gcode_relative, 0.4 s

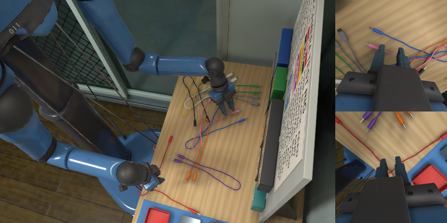R 320 -167 96, 18 23 -95, 78 -63 0, 20. L 518 184 91, 29 -25 -92, -65 -76 0, 29. Base. Camera 599 -380 1156, -27 41 -87, 95 28 -16

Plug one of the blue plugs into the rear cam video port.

T2 G91 G1 X27.0 Y-0.4 Z-5.9 A-1.2 B-1.5 C33.7 S28.9
